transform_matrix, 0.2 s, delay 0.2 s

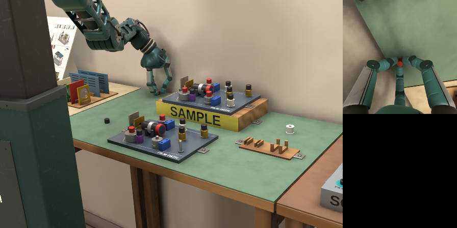R 635 68 18, 7 -2 -100, -46 89 -5, 13, tips 0 -14 153, 14 8 153, -13 7 153. Base. Camera -693 -660 480, 84 43 -35, 44 -90 -6
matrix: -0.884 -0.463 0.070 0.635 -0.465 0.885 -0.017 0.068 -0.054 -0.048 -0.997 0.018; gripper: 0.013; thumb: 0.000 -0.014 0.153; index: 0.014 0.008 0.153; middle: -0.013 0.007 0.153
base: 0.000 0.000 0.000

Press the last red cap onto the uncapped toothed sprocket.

matrix: -0.922 -0.383 0.062 0.605 -0.385 0.923 -0.022 0.051 -0.049 -0.045 -0.998 0.052; gripper: 0.000; thumb: 0.000 -0.008 0.149; index: 0.005 0.002 0.148; middle: -0.004 0.002 0.148
